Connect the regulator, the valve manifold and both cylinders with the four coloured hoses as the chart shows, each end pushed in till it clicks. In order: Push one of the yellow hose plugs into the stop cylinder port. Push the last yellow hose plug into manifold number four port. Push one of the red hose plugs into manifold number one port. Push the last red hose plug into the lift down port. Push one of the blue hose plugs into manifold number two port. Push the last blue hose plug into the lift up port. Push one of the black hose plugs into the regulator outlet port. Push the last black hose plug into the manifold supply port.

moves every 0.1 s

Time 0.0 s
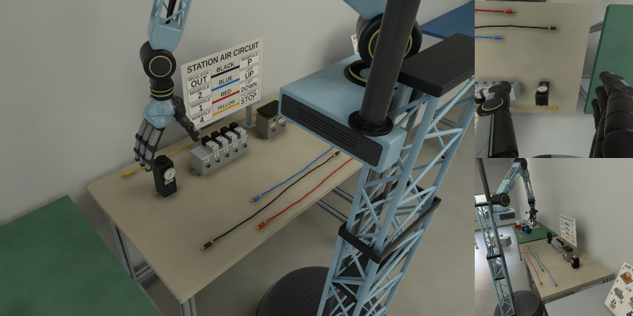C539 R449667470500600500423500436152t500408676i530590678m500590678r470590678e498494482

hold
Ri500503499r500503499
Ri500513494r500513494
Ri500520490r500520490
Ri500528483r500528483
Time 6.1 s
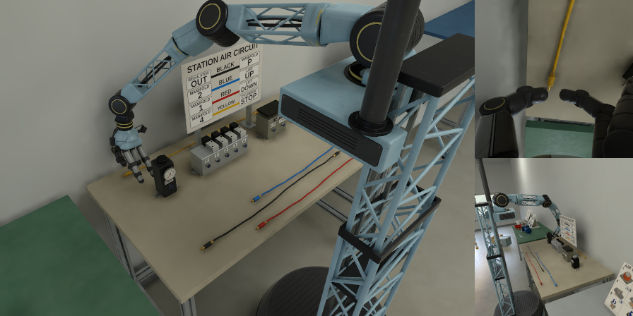C539 R390741534490599486577499436018t500478658i530625657m500519660r470625657e487599537

R502527506
R501522502
R500514500
R500508500
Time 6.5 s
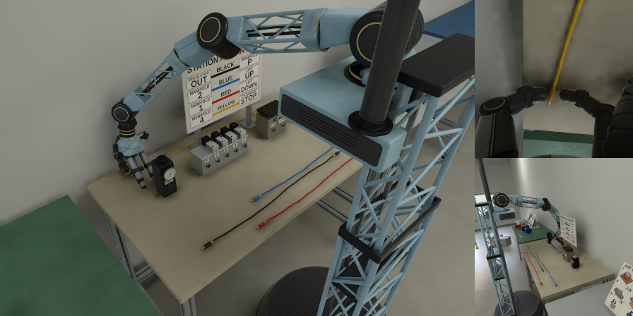C539 R391749535490599486577498436018t500478658i530625657m500519660r470625657e487608534

R500505500
R500503500
R500503500
hold
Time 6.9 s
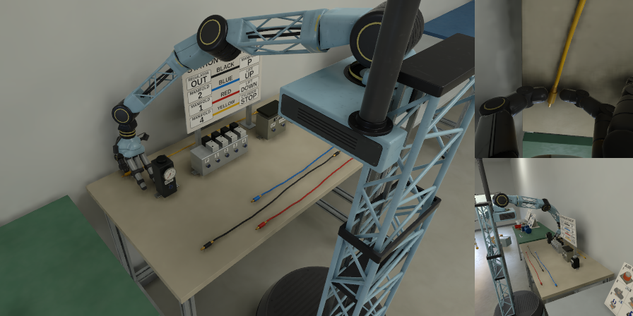C539 R390750535490599486577499436017t500479657i530625657m500519660r470625657e487610534

hold
Rt500501500m500498500
Rt500504500m500495500
hold
Rm500495500
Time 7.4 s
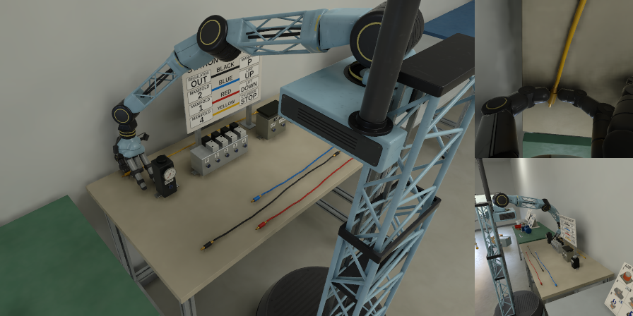C539 R390751535490599486577499436011t500482657i530625657m500516660r470625657e487610534

Rt500498500m500500501
Rt500505497i500498502m500490494r500498502
Rt500512493i500495505m500480487r500495505
Rt500517489i500491508m500473481r500491508
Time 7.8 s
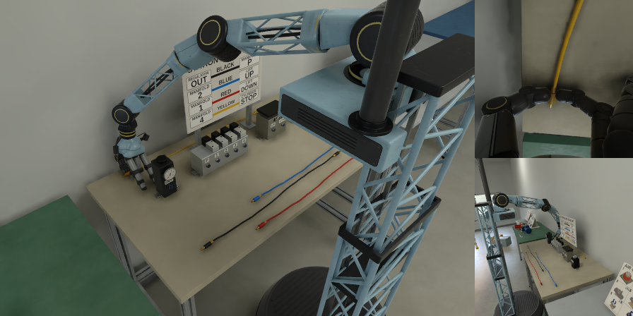C539 R391751535490599486577499436006t500483656i530624658m500512658r470621660e487610534

Rt500516490m500476484r500491507
Rt500517490m500475484r500492506
Ri500491507r500492506
Rt500517490i500491507r500492505
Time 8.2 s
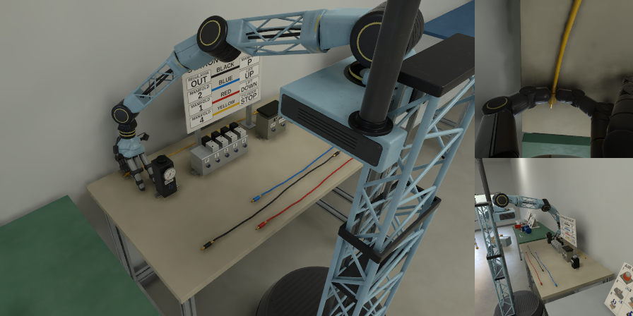C539 R391751535491599486577498436005t500483657i530621660m500512658r470613667e487610533

Rr500492505
hold
Ri500507494m500474483r500514489
Ri500511489r500516488
Ri500512488r500516487
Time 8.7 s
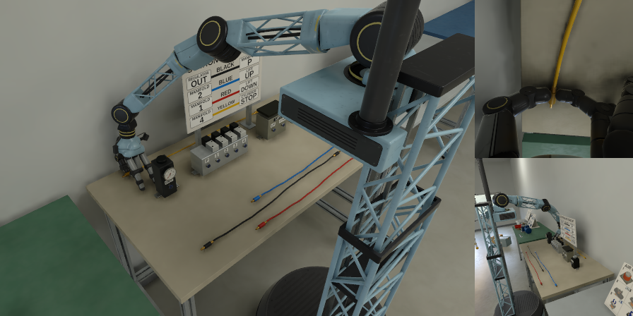C539 R391751535491599485577498436005t500484657i530623659m500512658r470613666e487611533

Ri500505495r500513489
R500501500i500497503r500506495
Ri500495506r500502498
hold
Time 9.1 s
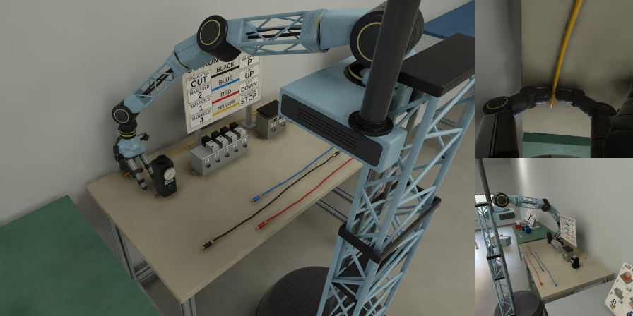C539 R391751535490599486577499436005t500484657i530628653m500512658r470628654e487610534

hold
hold
hold
R500494499
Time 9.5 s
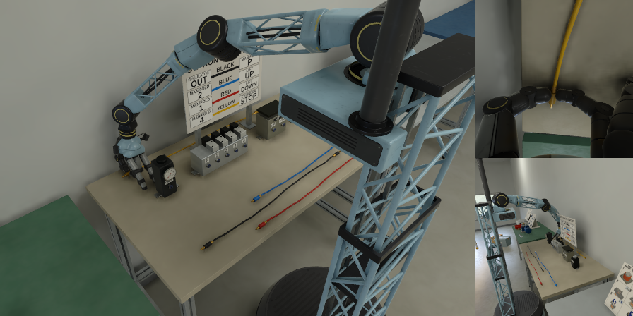C539 R391751535490599486577499436005t500484657i530625657m500512658r470627655e487610534

R499485499
R497474498
R496466495
R493458492
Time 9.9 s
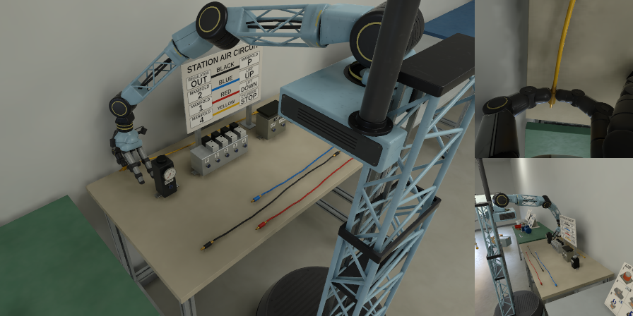C539 R389740534490599486577499436005t500484657i530624657m500512659r470627655e486601536

R491452490
R489448488
R489446486
R488445486499502499500
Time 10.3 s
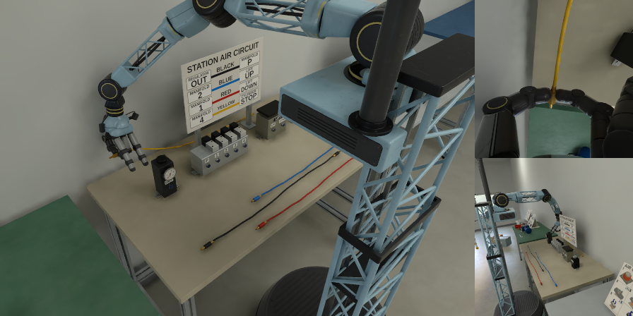C539 R385719529489599486577499436005t500484657i530624657m500512659r470627655e485584537

R488445487499506499500e499462498
R489445487500511500500e499458496
R490445487500515500500
R490444487500517500500
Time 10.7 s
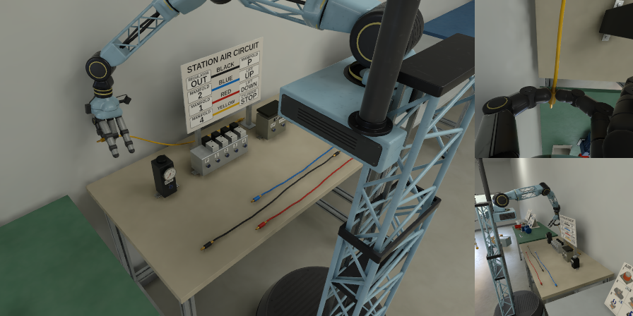C539 R380697524487598488565499424005t500484657i530624657m500512659r470627655e485566535

R491445488500518499500
R492445489500519499500
R493445490500519500500
R494446490500519500500
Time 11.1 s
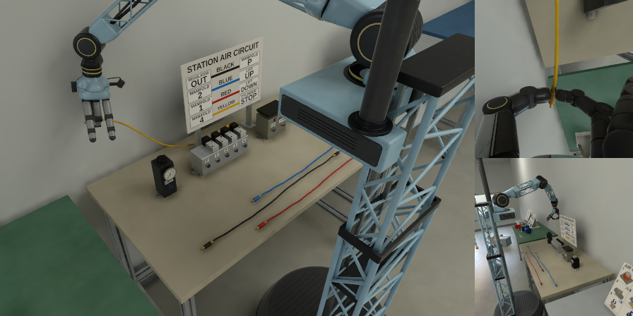C539 R377674519484598492542500409005t500484657i530624657m500512659r470627655e485547529

R494447491500520499500
R494448492500520499500
R495449492500519499500
R497449493500519500500
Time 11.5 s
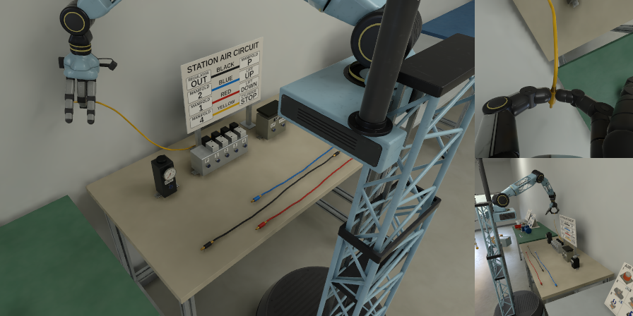C539 R374653516483598497515499401005t500484657i530624657m500512659r470627655e487531521

R498449494500519500500
R498450495500519499500
R498451495500519499500
R499453496500518499500
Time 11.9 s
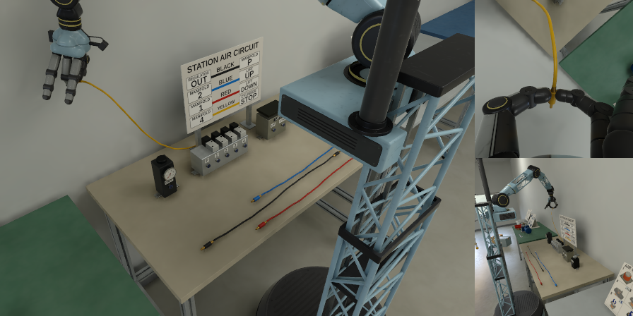C539 R374633514482598501488499401005t500484657i530624657m500512659r470627655e491518513

R501455497500518500500
R502457498501517499500
R502459499501516499500
R502461499500515499500
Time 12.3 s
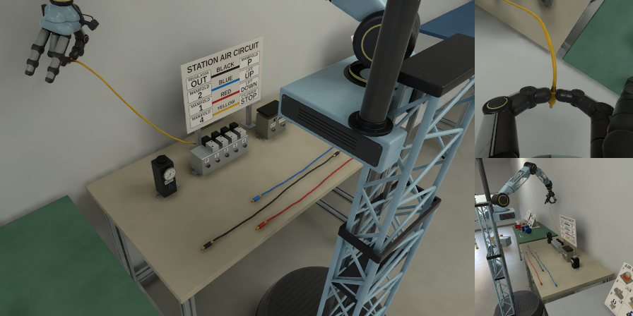C539 R374616513483598506465500406005t500484657i530624657m500512659r470627655e494509506

R503464500500515500500
R504465501500514500500
R504467501501513499500
R504470500500511499500
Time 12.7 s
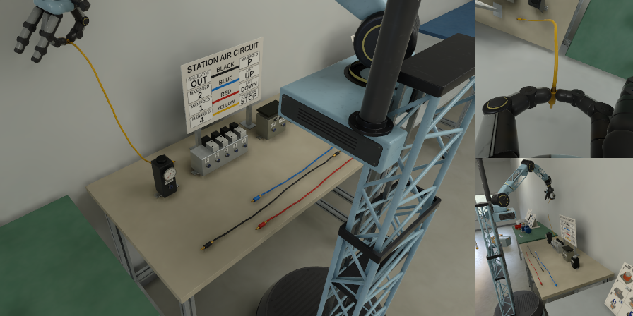C539 R376604513484598509449499414005t500484657i530624657m500512659r470627655e497502502

R505472502500511499500
R506474503500510500500
R506475503500510500500
R506477503500509499500
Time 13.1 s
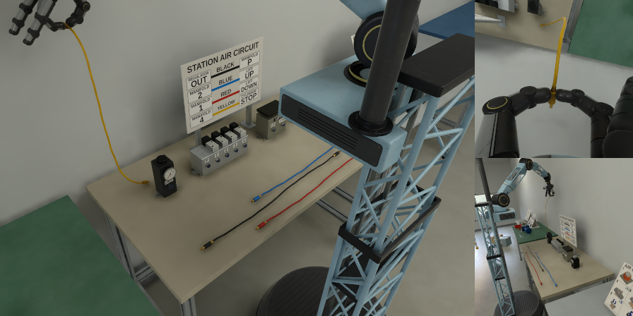C539 R378592514486598511436499423005t500484657i530624657m500512659r470627655e500498499

R506481503500508499500
R506483504500507499500
R506484504500506500500
R506486503500505500500
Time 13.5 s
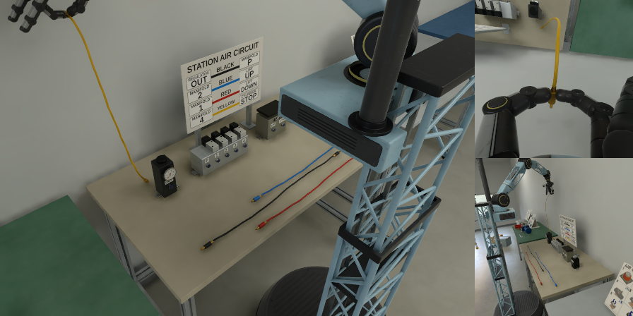C539 R380586515487598512429499429005t500484657i530624657m500512659r470627655e502495497

R506489503500505499500
R505491503500504499500
R503493503500503500500
R503495502
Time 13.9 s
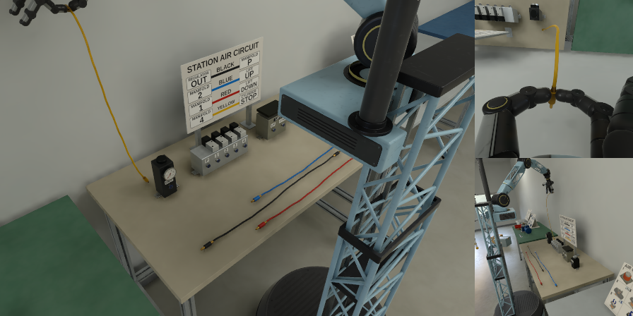C539 R382582517488598513425500434005t500484657i530624657m500512659r470627655e503493496

hold
hold
hold
hold
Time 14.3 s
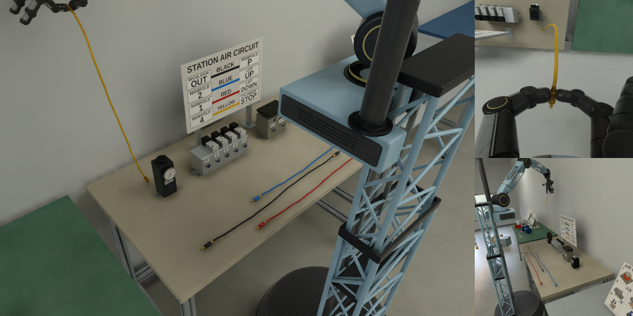C539 R382582517488599513425500434005t500484657i530624657m500512659r470627655e504493496

hold
hold
hold
R500500500
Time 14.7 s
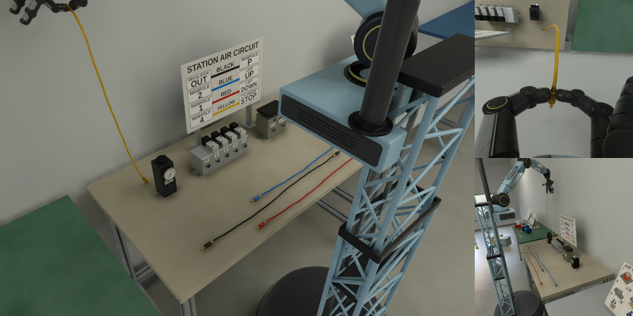C539 R382582517488599513425500434005t500484657i530624657m500512659r470627655e504493496

hold
hold
hold
B497500500
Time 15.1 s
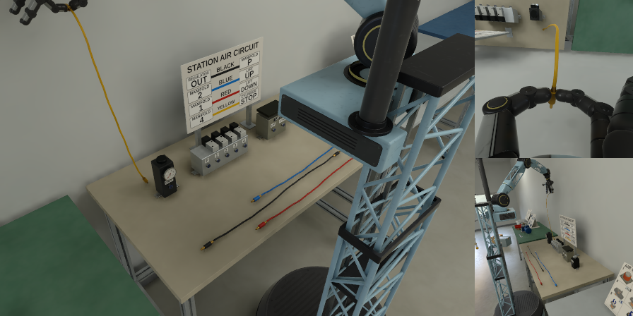C539 R382582517488599513425500434005t500484657i530624657m500512659r470627655e504493496

B486500500
B471500500
B456500500
B446500500
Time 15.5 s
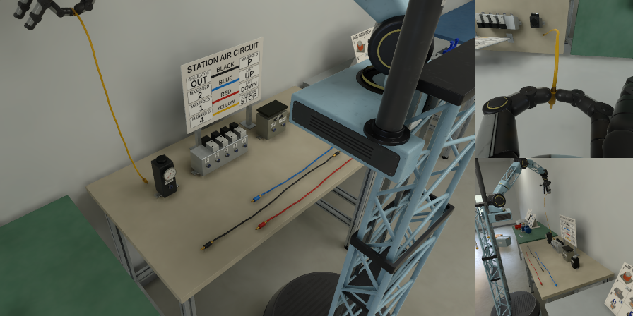C539 R390582507488599512425500434005t500484657i530624657m500512659r470627655e510493489

B440500500
B441500499
B447500500
B459500500
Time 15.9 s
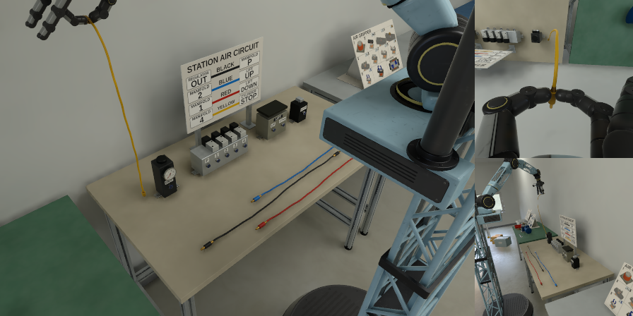C539 R405581489488598513425500434005t500484657i530624657m500512659r470627655e525493471

B474500500
hold
hold
hold
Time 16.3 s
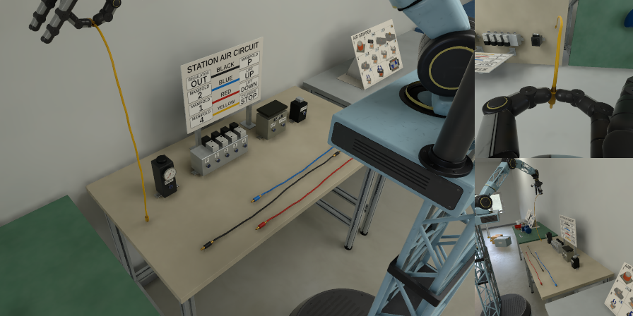C539 R407582487488598513425500434005t500484657i530624657m500512659r470627655e529493466

hold
hold
hold
hold
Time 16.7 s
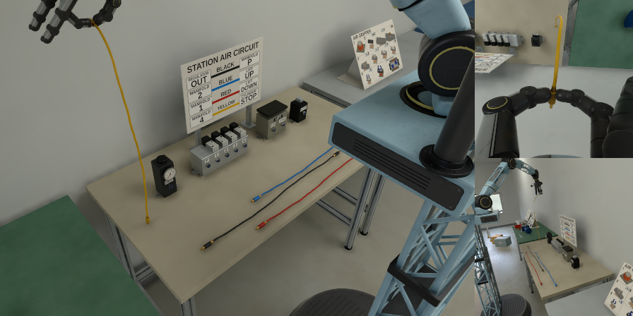C539 R408582486488598513425500434005t500484657i530624657m500512659r470627655e529493466

hold
hold
hold
hold
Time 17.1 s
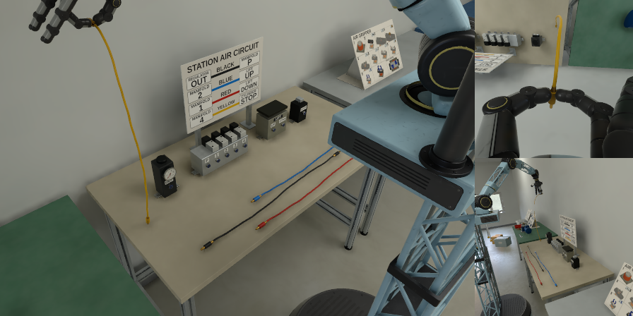C539 R408582486488599513425500434005t500484657i530624657m500512659r470627655e529493466

hold
hold
hold
hold
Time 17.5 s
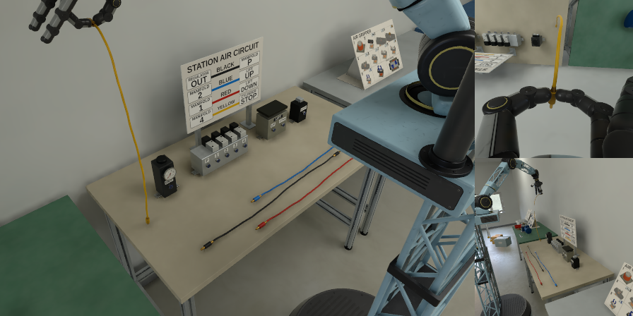C539 R408582486488599513425500434005t500484657i530624657m500512659r470627655e529493466

R509500495500504500500
R520500489500508500500
R531499482500512501500
R537499478499515501500
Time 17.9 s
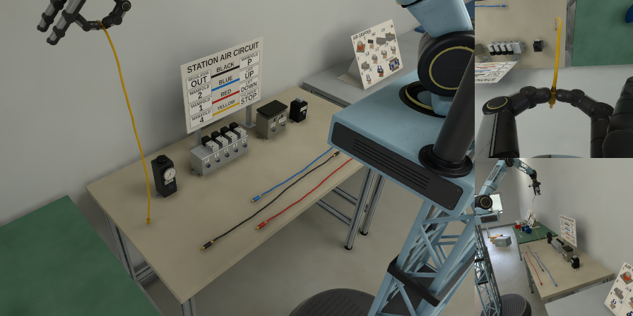C539 R416582481489598514417499444005t500484657i530624657m500512659r470627655e534488463

R542501475499518500500
R546503474499519500500
R549504472500520500500
R551504473500520500500
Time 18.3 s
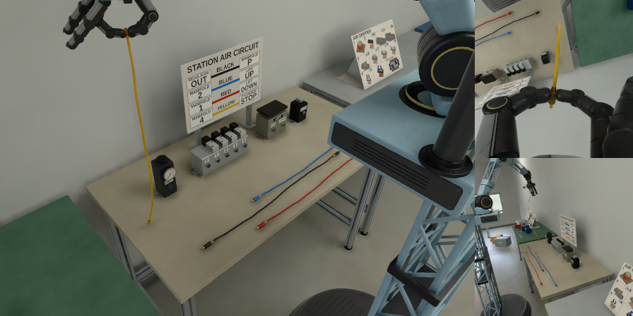C539 R435583470492598516405497468005t500484657i530624657m500512659r470627655e547476454

R552505478499519500500
R552507489499519500500
R550508508500519500500
R547509525500519500500
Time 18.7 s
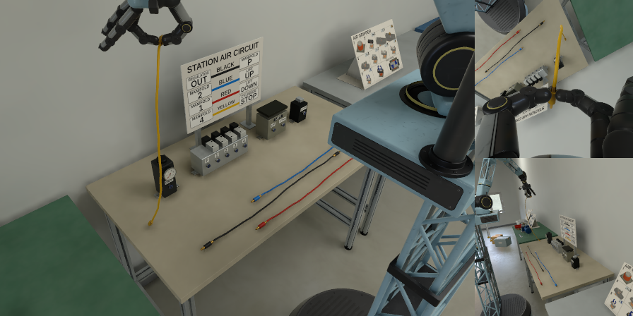C539 R453586467494598517400496491005t500484657i530624657m500512659r470627655e561468448

R544511534499519499500
R543514535499519500500
R544517533500519500500
R545517532500519500500
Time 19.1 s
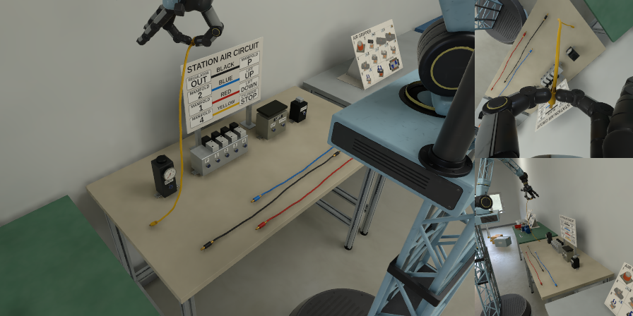C539 R473593482499598518402495522005t500484657i530624657m500512659r470627655e569464449

R544519530500520500500
R542520530500520500500
R542521528501520500500
R542521526501519500500
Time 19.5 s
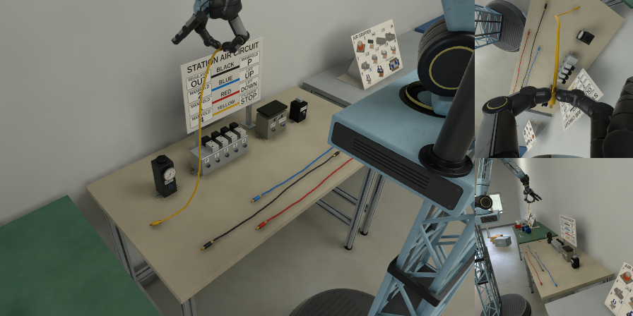C539 R491601493503598518412494548005t500484657i530624657m500512659r470627655e574463450

R542522524501520500500
R541523524501519500500
R538525527500514500500
R536527531500509500500
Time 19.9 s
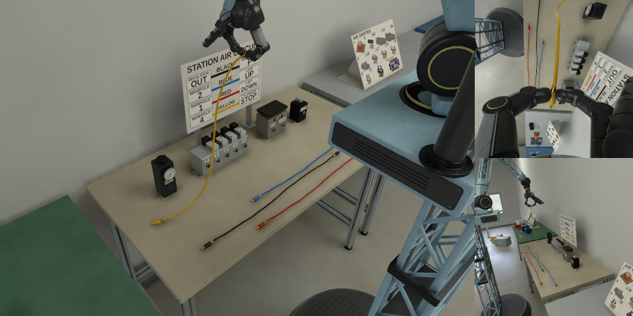C539 R505609502506598517425493566005t500484657i530624657m500512659r470627655e576462452

R534529535
R533530537
R532531536
R532531536
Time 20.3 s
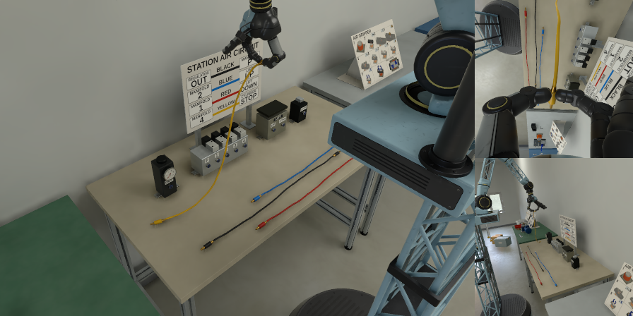C539 R520623518507598517427494568005t500484657i530624657m500512659r470627655e572465460

R532533535
R531533536
R531534535
R531534534
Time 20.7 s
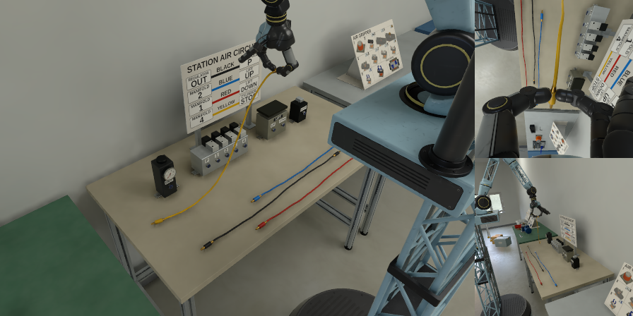C539 R533637533507598517427494568005t500484657i530624657m500512659r470627655e568470472

R531535533
R531536532
R530537532
R530537532
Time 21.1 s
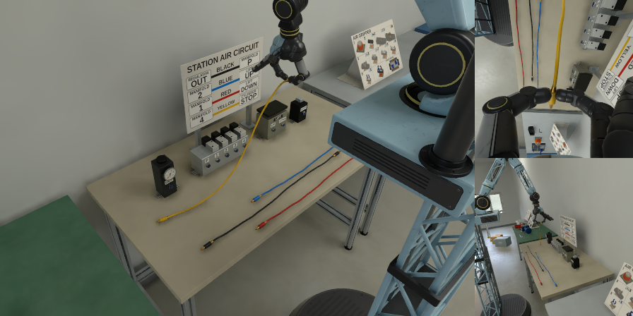C539 R545652546508598517427494568005t500484657i530624657m500512659r470627655e564479488

R529538531501500501500
R529539530
R528540529
R527541529
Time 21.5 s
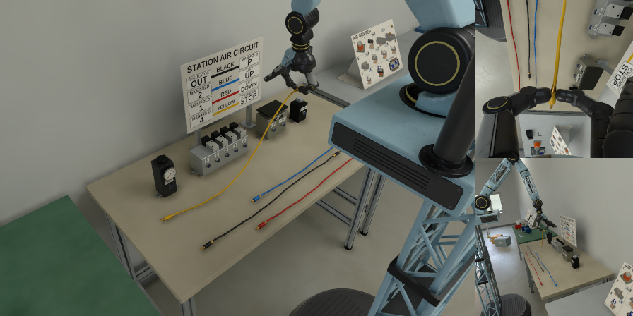C539 R557668558507598517427493568005t500484657i530624657m500512659r470627655e563490505

R526542529
R526543527
R526544526
R525545525
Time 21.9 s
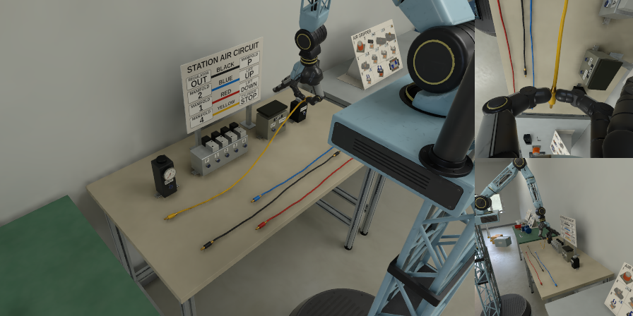C539 R568686569507598517427493568005t500484657i530624657m500512659r470627655e564505522

R523547523
R522548521
R521549520
R519548518
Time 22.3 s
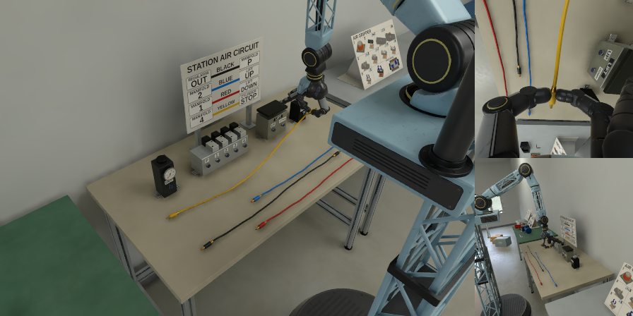C539 R577706578507598517427493568005t500484657i530624657m500512659r470627655e566524536

R514541513
R509533509
R507527507
R507524506
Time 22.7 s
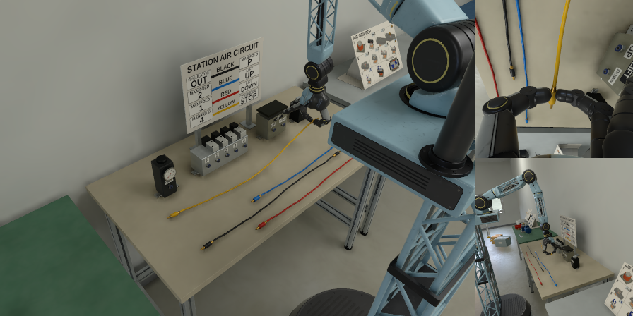C539 R581719581507598517427493568005t500484657i530624657m500512659r470627655e568538543

R504516504
hold
hold
hold
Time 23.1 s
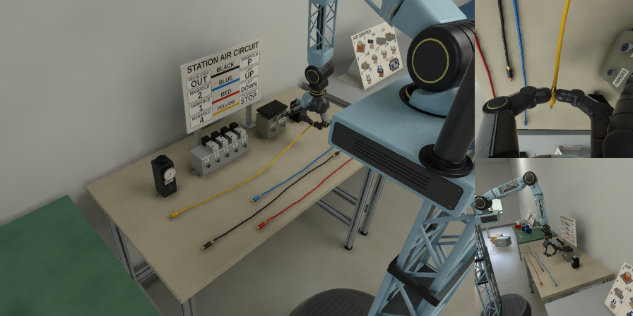C539 R582723582507598518427493568005t500484657i530624657m500512659r470627655e568542545

hold
hold
R501492500
R502484500
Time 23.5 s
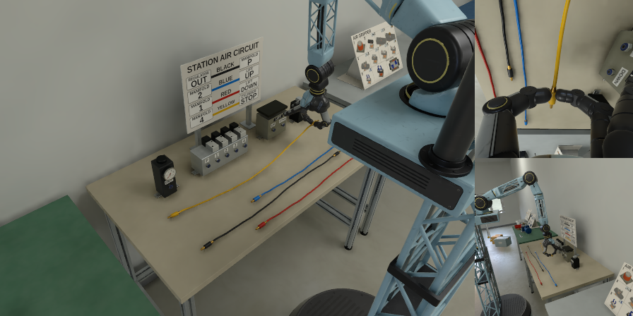C539 R582721582507598518427493568005t500484657i530624657m500512659r470627655e568541545

R506476501499494500500
R510474502499487500500
R515478504499483501500
R517486505499481501500
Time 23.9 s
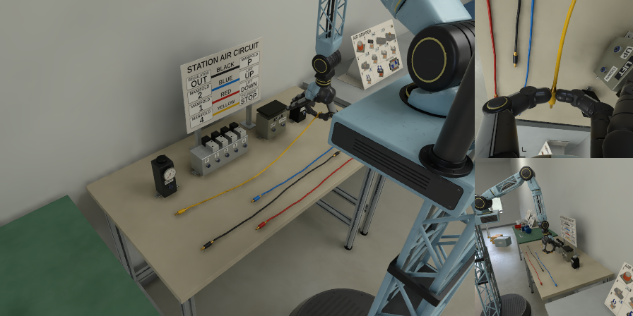C539 R586712583504598518416493554005t500484657i530624657m500512659r470627655e576532544

R519494507498480500500
R518500508498480500500
R518504509499480500500
R517507509499480501500
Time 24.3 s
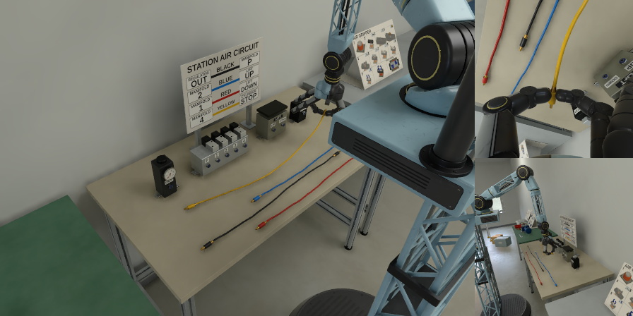C539 R593712586500599516405495532005t500484657i530624657m500512659r470627655e591531547

R515510509499480501500
R515512510499480500500
R513514511499480500500
R511514512499480500500
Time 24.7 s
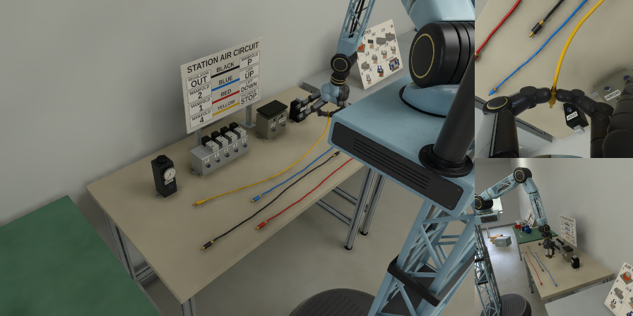C539 R599717590495599514400495500005t500484657i530624657m500512659r470627655e609536551

R510516512499480500500
R508517513499480500500
R506518514499480500500
R504517515500480500500
